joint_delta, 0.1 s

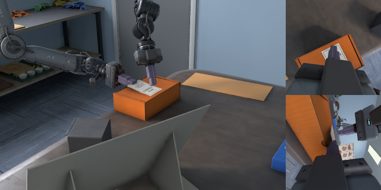R joints 15 8 -67 73 58 -15 -66, 562 -29 87, 99 1 -14, 14 0 99, 0. L joints 65 10 -81 58 -45 -24 85, 661 -26 114, 43 -30 -85, -57 -82 0, 0. Torso joints 453. Base. Camera 1396 -997 631, -57 70 -42, 78 62 -3

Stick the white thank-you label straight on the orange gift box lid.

R500500500500500500500512 L489490493478521505485500 B500500500
